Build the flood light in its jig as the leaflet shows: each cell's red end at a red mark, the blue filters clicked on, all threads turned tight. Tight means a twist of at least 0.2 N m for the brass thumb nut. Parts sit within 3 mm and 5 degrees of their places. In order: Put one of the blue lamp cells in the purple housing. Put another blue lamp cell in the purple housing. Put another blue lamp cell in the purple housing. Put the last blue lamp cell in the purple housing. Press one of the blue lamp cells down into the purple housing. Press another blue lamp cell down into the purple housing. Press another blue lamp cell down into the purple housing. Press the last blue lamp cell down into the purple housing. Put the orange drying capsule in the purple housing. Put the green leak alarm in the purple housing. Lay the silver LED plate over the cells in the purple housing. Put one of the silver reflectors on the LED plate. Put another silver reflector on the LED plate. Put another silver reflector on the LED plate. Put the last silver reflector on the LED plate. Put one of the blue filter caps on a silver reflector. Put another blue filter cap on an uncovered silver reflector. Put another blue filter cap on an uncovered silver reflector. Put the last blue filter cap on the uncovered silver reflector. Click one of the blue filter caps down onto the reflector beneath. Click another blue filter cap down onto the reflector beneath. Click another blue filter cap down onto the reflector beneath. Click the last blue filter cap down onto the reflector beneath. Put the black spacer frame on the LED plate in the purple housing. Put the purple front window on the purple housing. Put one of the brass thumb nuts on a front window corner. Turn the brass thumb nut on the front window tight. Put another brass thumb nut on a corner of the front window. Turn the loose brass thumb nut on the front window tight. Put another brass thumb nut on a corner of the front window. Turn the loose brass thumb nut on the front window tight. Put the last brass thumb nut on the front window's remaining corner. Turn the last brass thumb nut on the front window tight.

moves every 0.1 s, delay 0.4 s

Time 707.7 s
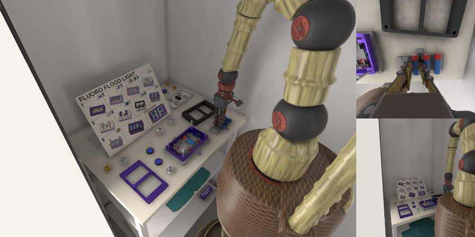C541 R555689454501600499567500574022e564522419

R496477495
R486469487
R475466477
R465463471
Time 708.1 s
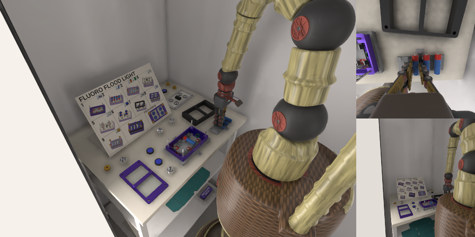C541 R555689454501600499567500574018e564522419

R460463467
R456469464
R454479461
R452495460
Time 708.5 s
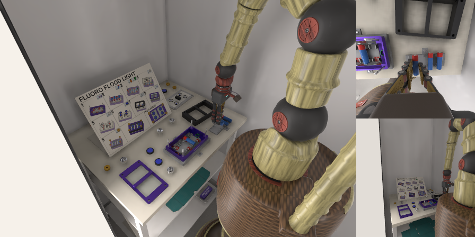C541 R549678449501600500567500574017e563514409

R453510459
R455520461
R459523465
R466522470
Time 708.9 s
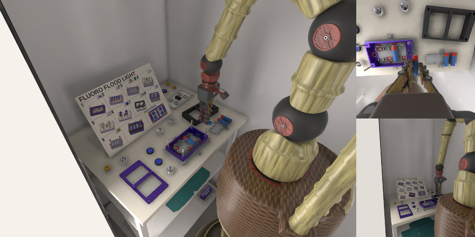C541 R531665434502600500567499574017e558505392

R474520476
R485518485
R493516493
R498513497
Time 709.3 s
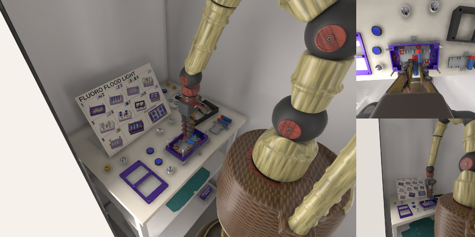C541 R514671420502600500567498574017e545509389

R500508500
R501504500
R501502500
hold
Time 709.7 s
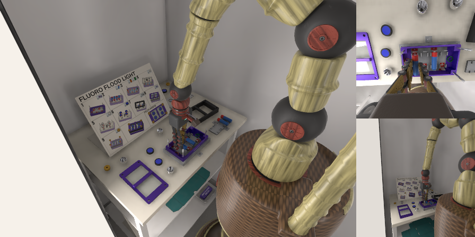C541 R504681411502600499567499574017e536515389

hold
hold
hold
hold
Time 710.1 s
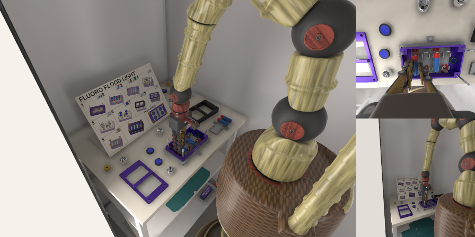C541 R504684411501600499567500574017e534517390

R501499501
hold
hold
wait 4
R502500500500499500500
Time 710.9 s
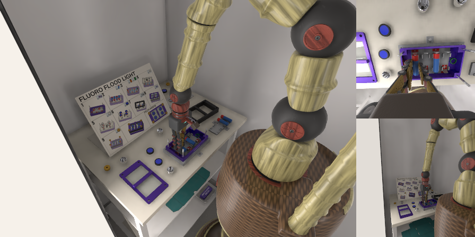C541 R504684412501600499567500574017e534517391

R502502500
R502503499
R501503499
R501504499
R501506500
R502507500
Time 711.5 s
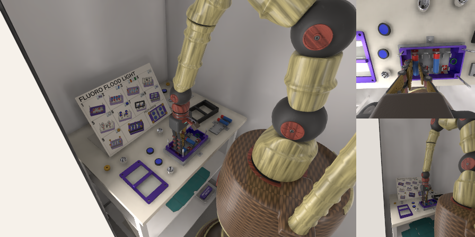C541 R504685412501600499566500575017e533518391

R502507500
R501505499
hold
R502504499500500500500
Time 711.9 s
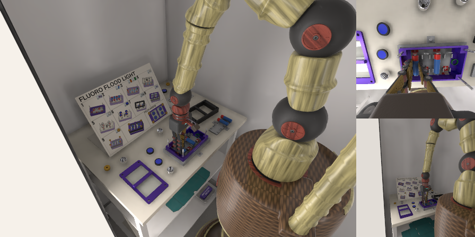C541 R504686412501600499566500575017e532519392

hold
hold
R502502499
R502500499500500500510
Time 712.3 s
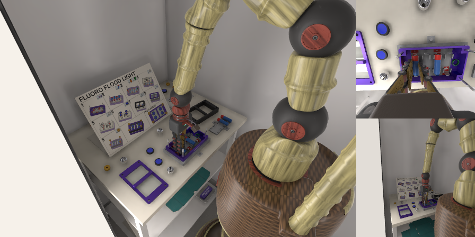C541 R504687412501600499566500575017e531520392

R501500499500500500505
R501499499
hold
hold
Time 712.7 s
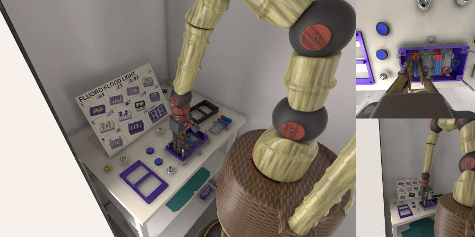C541 R504687412500600499566500575017e532520392

R501498500
R501495501
R503487501500501500500
R505479503500506500500
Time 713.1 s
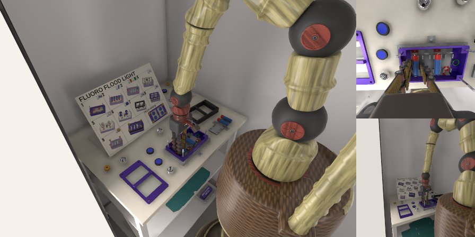C541 R504687411501600499566500575026e532519392

R514475511500519500500
R524475520500533500500
R532475527500543499500
R534475530500548499500
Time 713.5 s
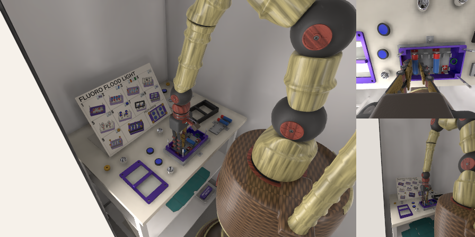C541 R505684412501600499568500574022e533518391

R535477531500550499500
R535479531500550499500
R536486530500550499500
R536493530501550499500
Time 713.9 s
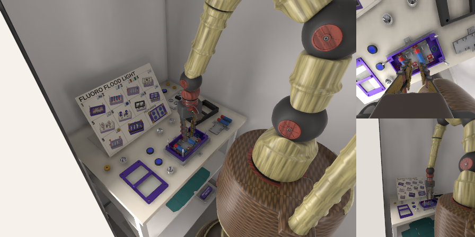C541 R515673421500600499595500531022e544510391

R536500530501550498500
R536505529501551498500
R535508529501551499500
R536509529501550499500
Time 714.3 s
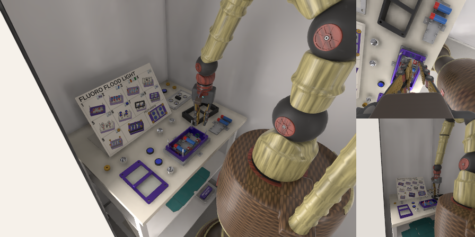C541 R529666434499600499591500460022e556506393

R536510530501550499500
R535511529501550499500
R534511528501548499500
R532510526501545499500
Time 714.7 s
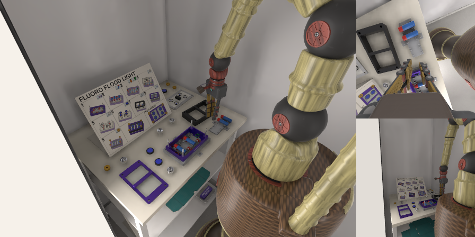C541 R542668445500600499548499412022e562508400

R527510522501538499500
R522511517501531499500
R514513511501521499500
R508514505501511499500
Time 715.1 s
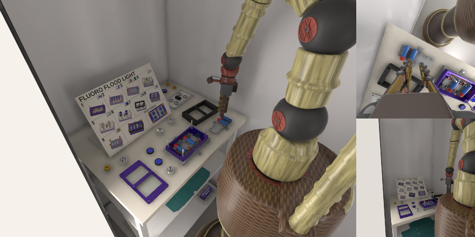C541 R558674460500600499470499405022e568513411

R503511502501504499500
R501508499
R500504499
R501502498
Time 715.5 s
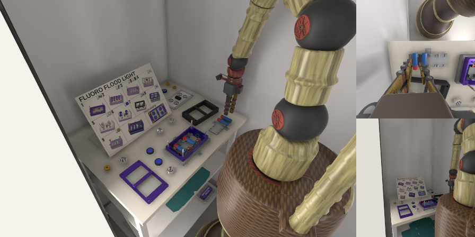C541 R566679467500600499435499424022e573517418

R501500499
hold
hold
hold
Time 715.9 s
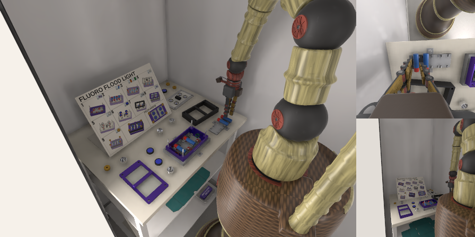C541 R566683467501600499433500425022e572520421

hold
hold
R500498498
hold
R500498498
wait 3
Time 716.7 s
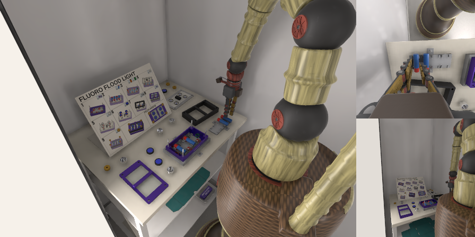C541 R566683467501600499434500425022e572521421

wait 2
R500502498
R499505498
R499509499
R500510499
R501508498
R501504499500500500488
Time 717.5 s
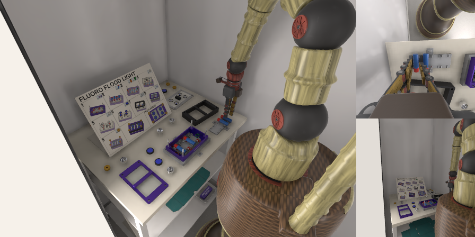C541 R566684467501600499434500425022e572521421

R501501499
R500500498
hold
hold
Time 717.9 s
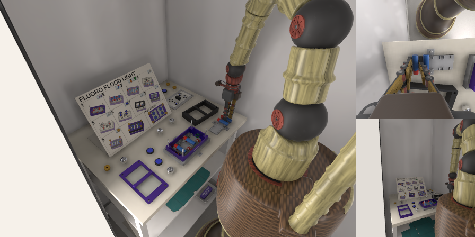C541 R566688467501600499434500425022e572524424

hold
R501499499
hold
hold
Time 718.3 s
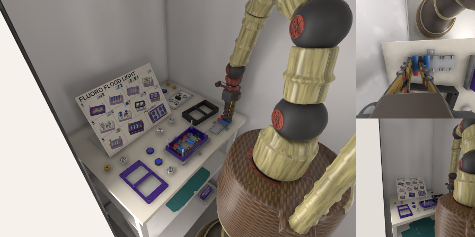C541 R566689467501600499434500425020e571525425

hold
hold
R500488498500499500500
R497478496500495500500
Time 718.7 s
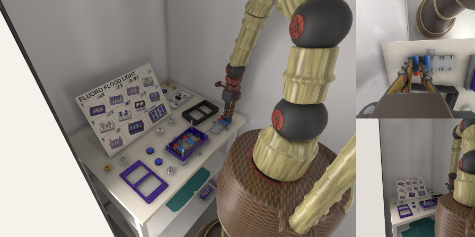C541 R566689467501600499434500425017e571525425

R488473489500481501500
R480474481500467500500
R473476476500457500500
R470478474499453500500
R469480473499451501500
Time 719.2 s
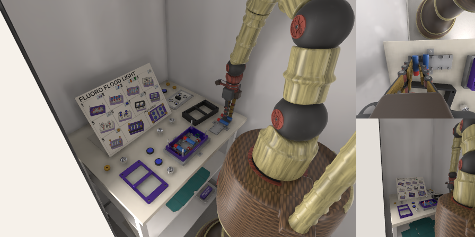C541 R565685466501600499436500423017e572522422

R469480473499450501500
R470481472498450501500
R469482472498450500500
R469484473499450501500
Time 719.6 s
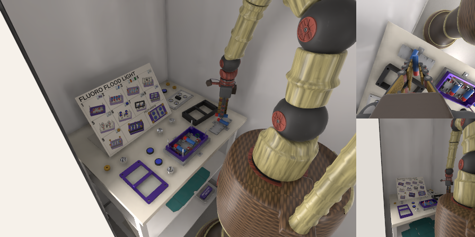C541 R555675457502600500489500401017e566513411

R469487473499450501500
R469496471499450501500
R468505472499450501500
R469512472499450501500
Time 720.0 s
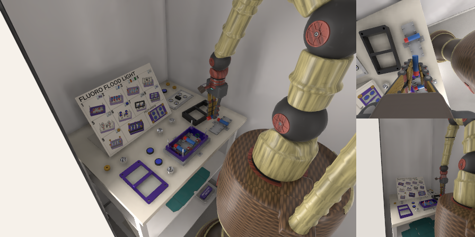C541 R542668446502600500559499419017e562507400

R470516473499450501500
R471517474499452501500
R472517475499456501500
R476516478499462501500
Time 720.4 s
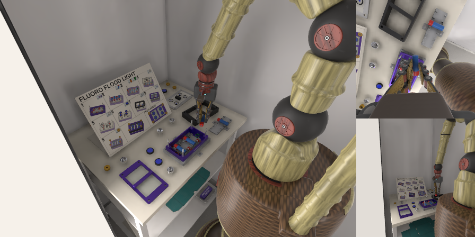C541 R528666434501600500598499480017e556506393

R481515482499469501500
R489516489499480501500
R495516494500489501500
R499513498
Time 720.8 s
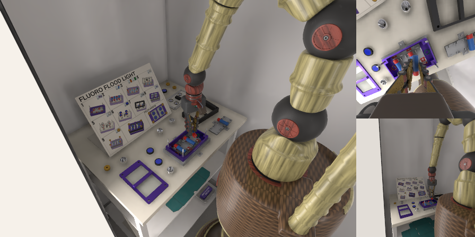C541 R516673423501600500588499548017e546510392

R500508500
R501504500500500500500
R501502499
hold
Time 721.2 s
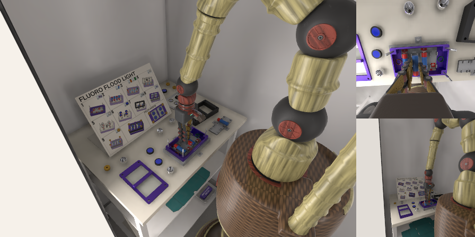C541 R510680418501600499567500574017e539515393

hold
hold
hold
hold
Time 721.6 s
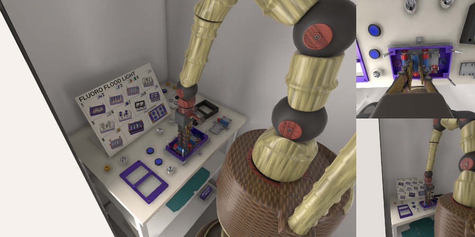C541 R510683418501600499566500575017e537517394

R501498501
hold
hold
hold
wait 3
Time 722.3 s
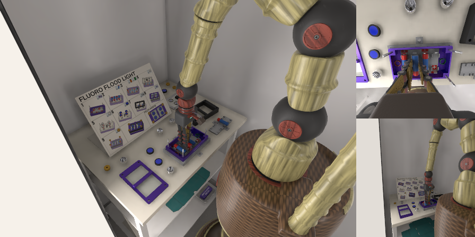C541 R510683418501600499567500575017e537517394

R500501499
R500504499
R500505499
R501504500
R501504499
R501506499
R502507499
R502507499
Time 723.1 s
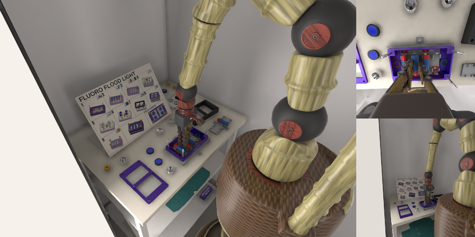C541 R510685418501600499567500575017e536518395

R502506499
hold
hold
R501502499
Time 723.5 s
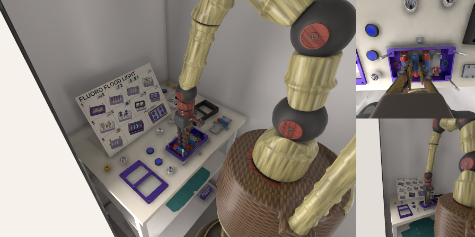C541 R509687418501600500566500575017e535519396

R501501499500501500510
R501500499500501500505
hold
R501499499
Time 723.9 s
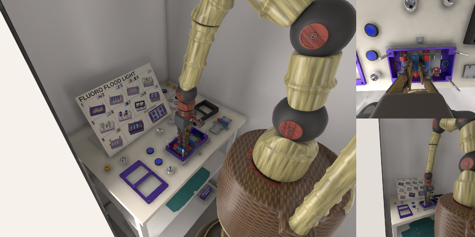C541 R509687418500600500566500575017e535520396

hold
hold
R502496500
R503488500500501500500
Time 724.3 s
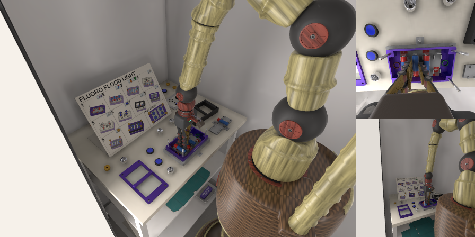C541 R509687418500600500567500574019e535519396

R504478502500505500500
R511473508500519500500
R520473515500533500500
R526474520500543500500
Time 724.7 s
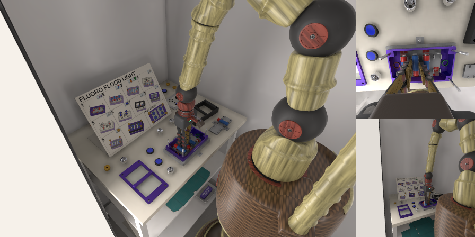C541 R510687418501600499567500574022e535519396

R528474523500548499500
R530477523500549499500
R529480524500550499500
R529488523500550499500
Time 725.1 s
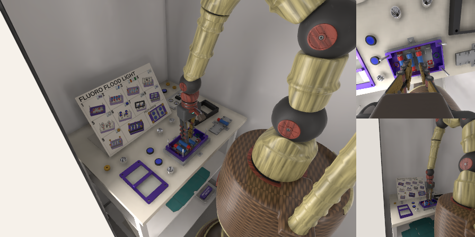C541 R514677421500600500584500554022e544512393

R529495523500550499500
R530502523500550499500
R530505523501550499500
R529508523501550499500
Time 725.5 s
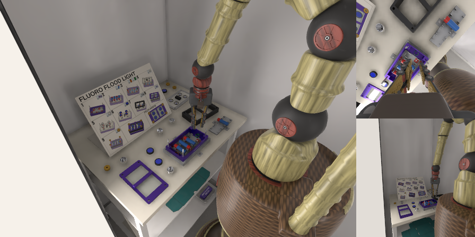C541 R526668431500600499599500485022e555506393

R529509522501550499500
R530510522501550499500
R529510522501549499500
R528511520500547499500
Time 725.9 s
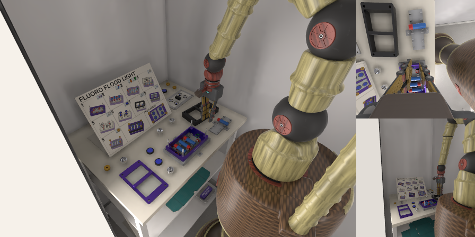C541 R538668442500600499563499423022e560507398

R526511520501545499500
R523511517501539499500
R518511513501531499500
R512513508501520499500
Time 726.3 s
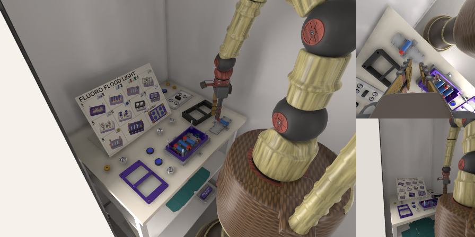C541 R550672451500600499495499400022e565511406

R507514503501511499500
R503511500
R501508500
R500504499500500500500
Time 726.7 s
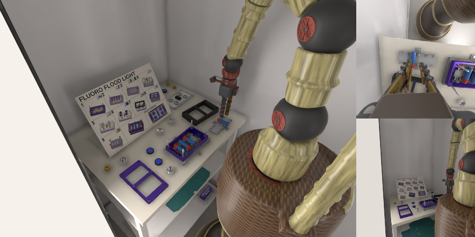C541 R559677459500600499441499419022e569515414

R500502498
hold
hold
R501498499
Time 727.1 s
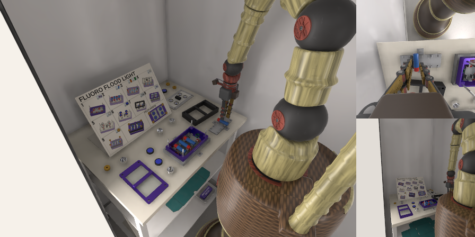C541 R561683461501600499434500425022e569519418

hold
hold
hold
hold
hold
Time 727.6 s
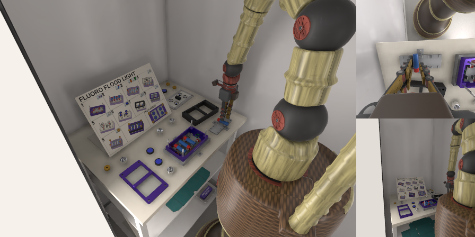C541 R561683461501600499433500425022e569520418

hold
hold
R500499498
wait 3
R500504498
R499510497
R499511498
R500507499
R500503499501500500500
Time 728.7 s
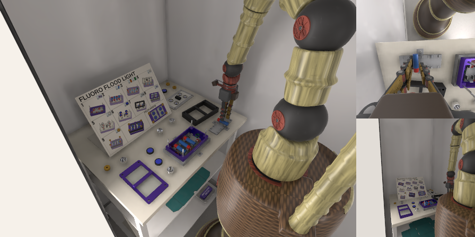C541 R561684460501600499433500425022e569520418

R501501499501500500488
R501500499
hold
hold
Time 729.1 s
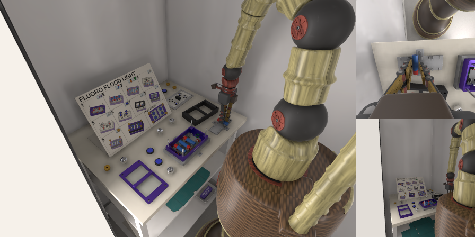C541 R560688460501600499433500425022e568523421

R500499499
hold
hold
R499489497500497500500
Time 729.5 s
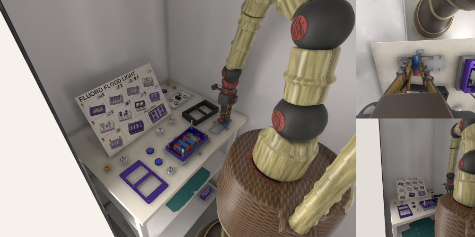C541 R560689460501600500433500425021e568523422

R497480496500492500500
R491476493500480500500
R486479488499467500500
R481481485500457500500
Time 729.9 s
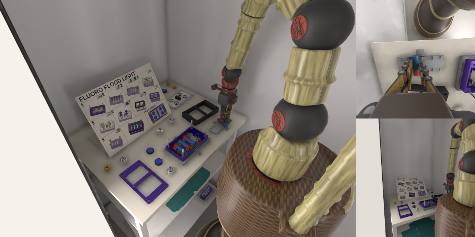C541 R560689460501600500433500425017e568523422

R479481483499452501500
R479481483499450501500
R479481483499450500500
R479482483499450500500
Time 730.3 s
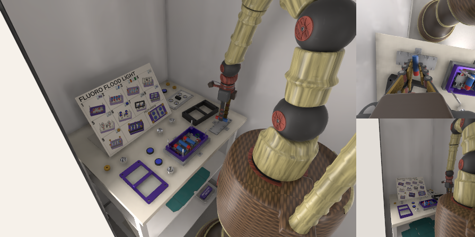C541 R557681457501600500457500410017e567517415

R478483483499450501500
R478484483499450501500
R479484483499450501500
R479487483499450500500
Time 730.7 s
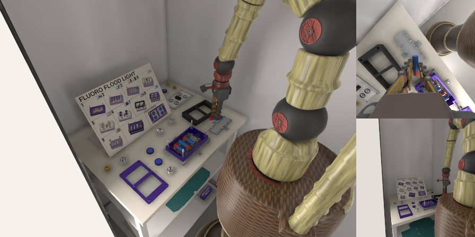C541 R548673451501600500528500404017e563511406

R479492483499450500500
R478497483500450501500
R478501483500451501500
R480508484499452501500
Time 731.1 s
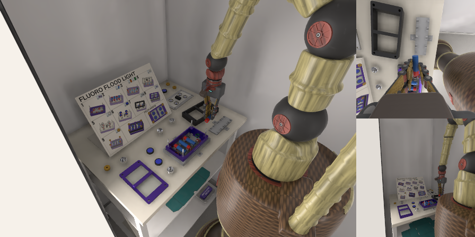C541 R538667444501600500586499449017e560507398

R482516485499455500500
R485524487500463501500
R488529490500472501500
R493526493500482501500
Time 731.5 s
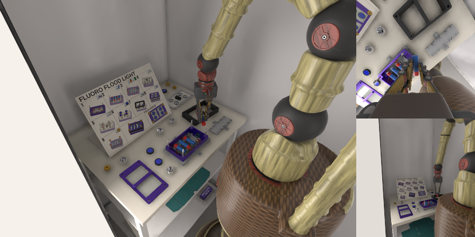C541 R529666437501600500598499520017e556506394

R497519497500491501500
R501512498
R501508499
R501504499500500500500
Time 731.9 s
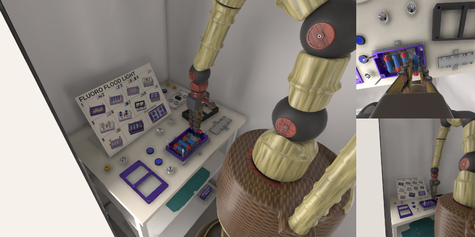C541 R522676431501600499573499569017e548512398

R500501499
hold
hold
hold
